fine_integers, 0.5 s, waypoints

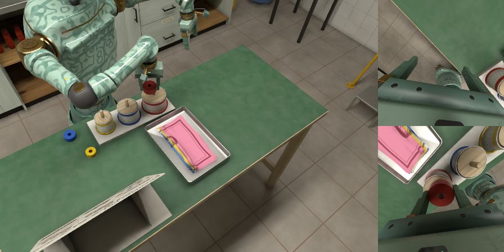R 455 -35 1007, -2 -1 -100, -81 -59 2, 58. L 450 330 1016, 18 3 -98, 17 -99 0, 110. Base. Camera 997 -743 1905, -26 54 -80, 87 49 5
45464,-3522,100681,27878,-14223,-176,5755,45021,32984,101582,-31005,-2584,-2794,11000,0,0,0

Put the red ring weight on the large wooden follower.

45208,-265,99664,27902,-14240,-170,4773,44982,32963,101607,-31011,-2583,-2801,11000,-3,-12,4
